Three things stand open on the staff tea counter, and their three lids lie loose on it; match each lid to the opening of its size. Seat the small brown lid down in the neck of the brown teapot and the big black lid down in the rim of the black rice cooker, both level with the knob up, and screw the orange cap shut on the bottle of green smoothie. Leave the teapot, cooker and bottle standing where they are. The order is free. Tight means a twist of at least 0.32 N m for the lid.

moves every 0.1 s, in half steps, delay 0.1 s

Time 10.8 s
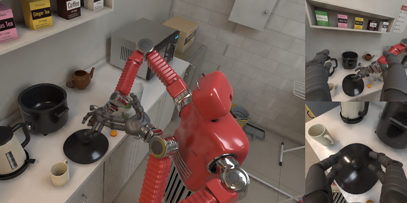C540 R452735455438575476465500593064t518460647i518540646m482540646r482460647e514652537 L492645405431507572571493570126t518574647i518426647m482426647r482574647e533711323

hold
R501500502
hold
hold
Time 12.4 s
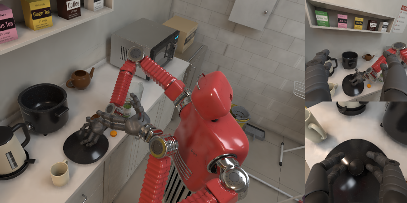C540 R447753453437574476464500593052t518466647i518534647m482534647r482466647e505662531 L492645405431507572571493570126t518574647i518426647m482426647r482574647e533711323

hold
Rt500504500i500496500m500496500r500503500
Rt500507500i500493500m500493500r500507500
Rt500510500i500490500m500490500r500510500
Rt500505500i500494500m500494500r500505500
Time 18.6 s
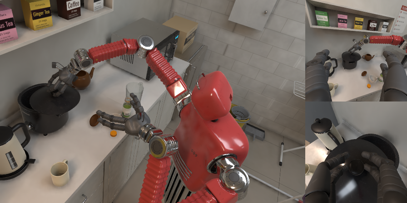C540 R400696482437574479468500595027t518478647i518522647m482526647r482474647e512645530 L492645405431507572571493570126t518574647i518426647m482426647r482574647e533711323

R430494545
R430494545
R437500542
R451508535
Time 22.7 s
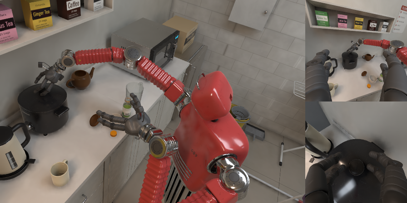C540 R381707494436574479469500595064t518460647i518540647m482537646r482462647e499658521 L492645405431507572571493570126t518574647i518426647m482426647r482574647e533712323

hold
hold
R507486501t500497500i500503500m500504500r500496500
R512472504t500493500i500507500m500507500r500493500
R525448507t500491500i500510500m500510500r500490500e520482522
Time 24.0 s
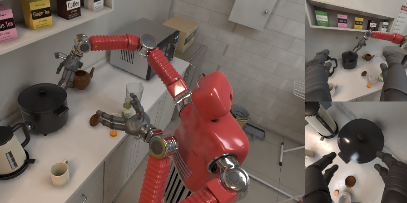C540 R417691497459590488466498594097t518444647i518557647m482557647r482443647e517643535 L492645405431507572571493570126t518574647i518426647m482426647r482574647e533712323

R605518505512496470500
R595540505512496470500
R583562503512498470500
R564580503510498470500
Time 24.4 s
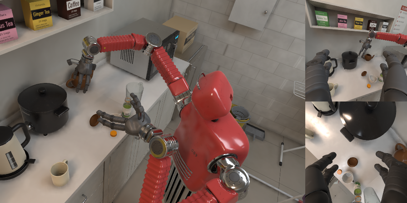C540 R436697498476597494464497593097t518444647i518557647m482557647r482443647e522643539 L492645405431507572571493570126t518574647i518426647m482426647r482574647e533712323

R546594501510496470500
R533598502510496472500
R526604500510498472500e461522477
R523604499510498470500e454526471
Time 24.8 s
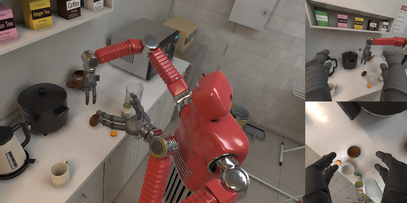C540 R445717499497600502461497592097t518444647i518557647m482557647r482443647e519646538 L492645405431507572571493570126t518574647i518426647m482426647r482574647e533711323

R524602501510498470500e452528467
R522594502509496475500
R520582501507498480500
R515558500505498485500
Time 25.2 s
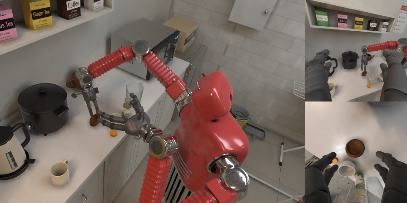C540 R451741499519598509459499591097t518444647i518557647m482557647r482443647e507653530 L492645405431508572571493570126t518574647i518426647m482426647r482574647e533711323

R509530501503498490500
R504514500
R503504501
hold
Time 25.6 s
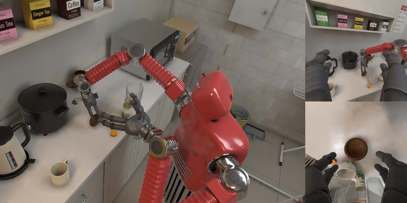C540 R452746499523597511459500591097t518444647i518557647m482557647r482443647e505655528 L492645405431507572571493570126t518574647i518426647m482426647r482574647e533711323

hold
hold
R502510499t500502500i500499500m500498500r500501500
R503524501t500506500i500493501m500492501r500507501
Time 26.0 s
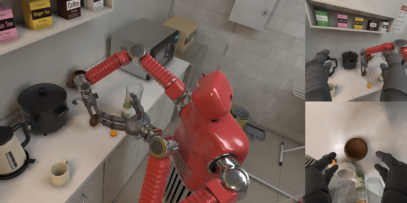C540 R452747499523597511459500591097t518444647i518557647m482557647r482444647e505655528 L492645405431507572571493570126t518574647i518426647m482426647r482574647e533711323

R505546502t500501500i500499500m500499500r500501500
R505562502t500502500i500497500m500497500r500503500
R505562502t500498499i500502499m500502499r500498499
R505550502t500498500
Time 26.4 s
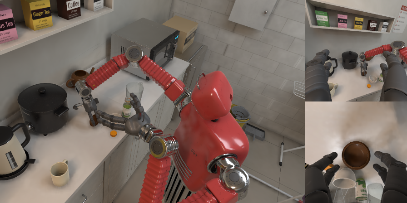C540 R453759499523597511459500591090t518447647i518553647m482553647r482447647e502660526 L492645405431507572571493570126t518574647i518426647m482426647r482574647e533711323

R505536502t500498500m500502500
R504522500
R503510501
hold
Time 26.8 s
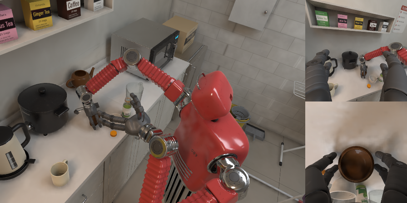C540 R453765500523597511459500591094t518445647i518555646m482555647r482445646e501663525 L492645405431507572571493570126t518574647i518426647m482426647r482574647e533711323

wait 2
Rt500505500i500496500m500497500r500504500
Rt500509500i500492500m500493500r500508500
Rt500511500i500489500m500490500r500510500
Rt500509500i500489500m500489500r500511500
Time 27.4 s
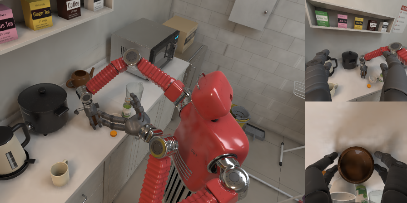C540 R453765500523597511459500591086t518450647i518552646m482552647r482449646e501663525 L492645405431507572571493570126t518574647i518426647m482426647r482574647e533711323

Ri500494500m500489500r500505500
Rt500504500i500495500m500495500r500505500
Rt500494500i500498500m500499500r500501500
Rt500498500i500491500m500494500r500508500
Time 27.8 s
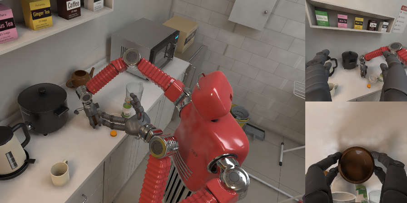C540 R453765500523597511459500591071t518457647i518544646m482540647r482458646e501663525 L492645405431507572571493570126t518574647i518426647m482426647r482574647e533711323

Rt500505500i500485499m500488499r500514499
Rt500513499i500480497m500481497r500520497
Rm500486497r500514498
Rt500514498i500483497m500487497r500514497
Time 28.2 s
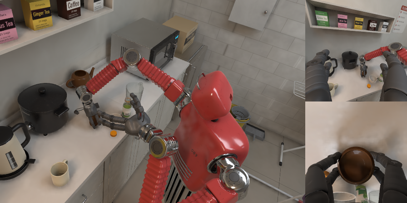C540 R453765500523597511459500591056t518460647i518532645m482526645r482472645e501663525 L492645405431507572571493570126t518574647i518426647m482426647r482574647e533711323

Rt500509499i500490500m500496500r500507500
Rt500506499i500493500m500501501r500503500
Rt500504499i500494500m500503501r500499501
Rt500503500i500494500m500504501r500498501
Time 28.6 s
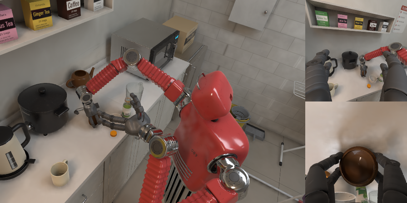C540 R453765500523597511459500591056t519461646i518533646m482523645r482473645e501663525 L492645405431507572571493570126t518574647i518426647m482426647r482574647e533711323

Rt500502500i500496500m500504501
Rt500502500i500497500m500504501r500499500
Rt500502500m500503501
R502490499t500501500i500498500m500503500 Lt500496500i500504500m500504500r500496500
R502480499 Lt500493500i500507500m500507500r500493500
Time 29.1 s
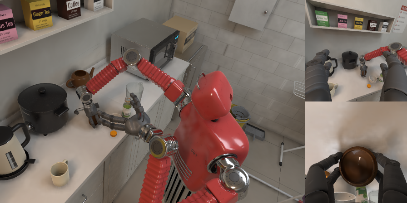C540 R453765500523597511459500591058t519460647i518534646m482529646r482470646e501663525 L492645405431507572571493570126t518573647i518427647m482427647r482573647e533711323

R500466500m500502500r500499500 Lt500491500i500509500m500509500r500491500
R500454500500502500500i500498500 Lt500490500i500510500m500510500r500490500
R501438502490514502500 Lt500491500i500510500m500510500r500490500
R503428503477536507500 Lt500493500i500511500m500511500r500489500
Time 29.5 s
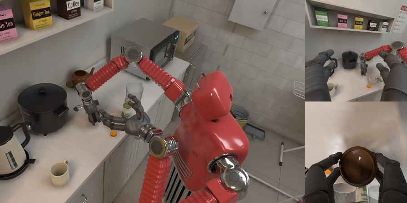C540 R453756499523597507462502593058t519459647i518534646m482530646r482469646e504659528 L492645405431507572571493570104t518560647i518440647m482440647r482560647e533712323

R503420503467554509500 Lt500495500i500511500m500511500r500489500
R506418498461562505500 Lt500495500i500511500m500511500r500489500
R506422483457562500500 L499502503501498497500t500494500i500511500m500511500r500489500
R507430463455562496500 L491512506505498491500t500493500i500511500m500511500r500489500
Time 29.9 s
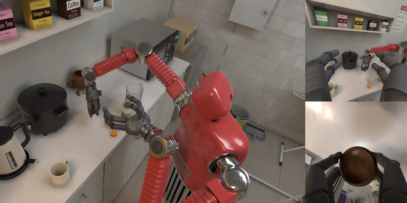C540 R453739497514595472504528596058t519459647i518534646m482531646r482469646e518660544 L492645406430508571571492570084t518553647i518453647m482453647r482547647e533712323

R507442448454560493500 L480528514510496481500t500492500i500511500m500511500r500489500
R505450438452558487500 L467548520516492470500t500491500i500512500m500512500r500488500
R506456433449556481500t500501500 L455564527520488460500t500491500i500510500m500510500r500490500
R507458432448552478500 L448574532524486452500t500491500i500505500m500505500r500495500
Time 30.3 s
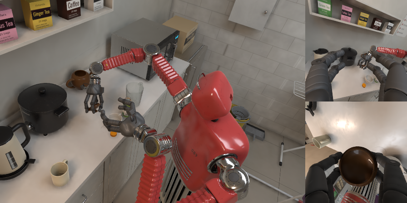C540 R454729485503581442540553575058t519459647i518534646m482531646r482469646e525665551 L486653409429513570566475571063t518544647i518465647m482465647r482535647e533715326

R509458430447548474500 L445580535527486448500t500491500i500503500m500503500r500497500e499544556
R507458431446544472500 L445578535527486448500t500495500e502544559
R507460431444540467500 L444580533527486448500t500495500e504538559
R507460431441536465500 L444578531525486449500t500497499i500505499m500505499r500495499e504534554
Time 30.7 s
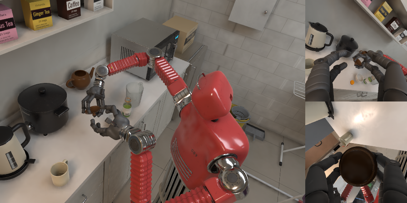C540 R455719467490549413575561526059t519459647i518534646m482531646r482469646e532674556 L472673417431528566538436567049t518534647i518469647m482469647r482531647e533726341

R507462432443530465500 L447574530522486452500t500491498i500513497m500513497r500487497
R507464437445524466500 L455562529520488460500t500498500i500500499m500500499r500500499
R508466439448520467500 L465550520517490467500i500496501m500496501r500504501
R509468441449516469500 L475536514513492478500
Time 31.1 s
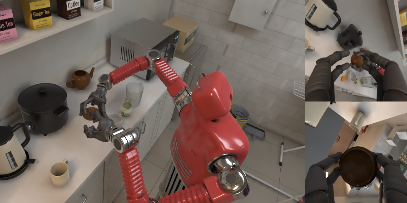C540 R456710453480515403590542488059t519459647i518534646m482531646r482469646e531677556 L462688423436539566509419558040t518529646i518473646m482473646r482527646e534731350

R506470446451510470500 L486518508507496486500
R504474457460508475500 L493508505503498492500
R503480469472506483500i500503500m500505500r500495500 L496504501
R501488482483502490500t500502500i500506500m500507500r500493500e482498488 L501500502
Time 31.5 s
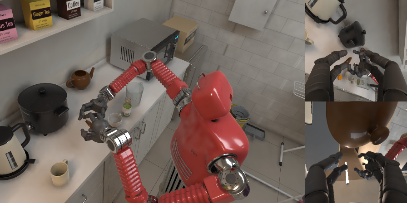C540 R456705443475491404594520473057t519460647i518533646m482531646r482468646e526679553 L460691424437542566502416555044t518530647i518470647m482470647r482530647e534732352

R501492493490500496500e488492492 L503498501500500500500
Ri500503500m500504500e493490494
hold
hold
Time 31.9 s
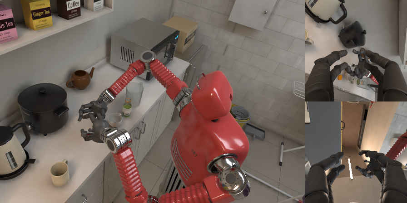C540 R456704442474487404595516472060t519462647i518538646m482537646r482463646e524678552 L460692424437542566502416555044t518530647i518470647m482470647r482530647e534732352

hold
R502498499
hold
hold
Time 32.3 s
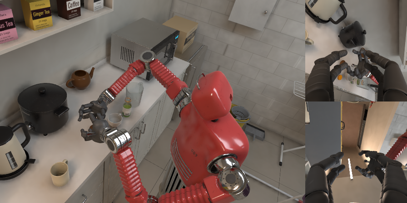C540 R456704442474487404595516472060t519462647i518538646m482538646r482462646e524677552 L460692424437542566502416555044t518530647i518470647m482470647r482530647e534732352

hold
L503496501
L504494500
hold
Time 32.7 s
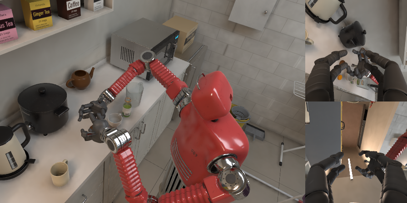C540 R456704442474487404595516472060t519462647i518538646m482538646r482462646e524677552 L460691424437542566502416555044t518530647i518470647m482470647r482530647e534732352

hold
hold
R502490510507496508500t500503499i500498500m500498500r500502500 L506498493
R503484523516492517500t500505499i500495500m500495500r500505500e513478506 L513498484
R503476540527486530500t500505500e522474511 L524498469
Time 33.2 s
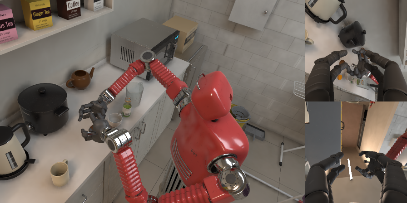C540 R456703444476489403594521475057t519464646i518537646m482537646r482463646e525676552 L461691423437542566502416555044t518530647i518470647m482470647r482530647e535732350

R505472550536480542500t500501500i500499500m500499500r500501500 L533496459
R504476563543476549500t500504500i500494500m500494500r500506500 L541496447e522518468
R504482576550474555500t500501500i500498500m500498500r500501500 L549498433e526522462
R507488581555472558500t500502500i500497500m500497500r500503500 L554498425e530522451
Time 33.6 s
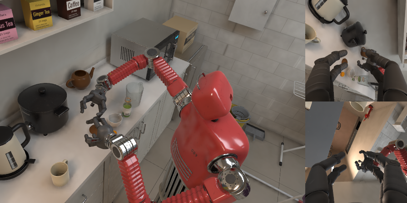C540 R457699455491511401585553498048t519468646i518532646m482532646r482468646e531671555 L468691413437541566502416555044t518530647i518470647m482470647r482530647e539736343

R507494581556470559500i500501500m500501500r500500501 L557496421e533518448
R507508577557470561500m500501500 L553496427e532516451
R508526568554470560500 L545498439e529514458
R507546555554470560500 L533498454
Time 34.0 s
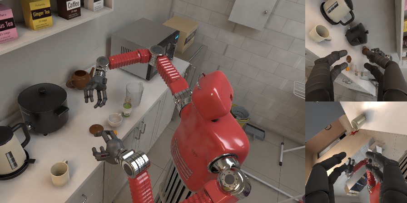C540 R458701472497548412551576540047t519469646i518532646m482532646r482469647e536670557 L479691397437541566502416555044t518530647i518470647m482470647r482530647e546740333

R505560539556470559500r500500499 L522498470
R505570524556470559500 L513498484
R507574517554470560500m500499500
R506578515554470560500i500499500 L502498499
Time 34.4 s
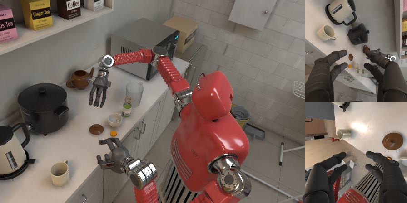C540 R459716481487576436506565576047t519469646i518532646m482532646r482469646e539675560 L483691391437541566502416555044t518530647i518470647m482470647r482530647e548740330

R506574515553472558500
R505572513551474557500e520586507
R505570513550474555500e526582505
R505560513543478548500e526574500
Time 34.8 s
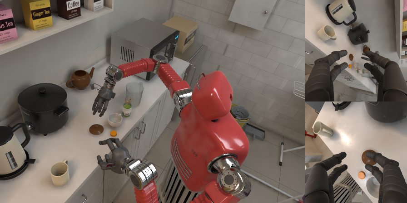C540 R459733484462584462467526591046t519469646i518531646m482531646r482469646e543692561 L483691391437542566502416555044t518530647i518470647m482470647r482530647e548740330

R501534508528486532500e522556500
R502520506516492517500
R501508502507496508500
R501504502503500503500
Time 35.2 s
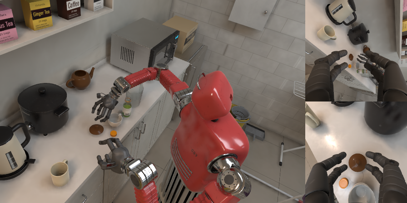C540 R459740486448581473455501590046t519469646i518531646m482531646r482469646e546700561 L483691391437542566502416555044t518530647i518470647m482470647r482530647e548740330

hold
hold
hold
R497508499t500503500i500497500m500497500r500503500
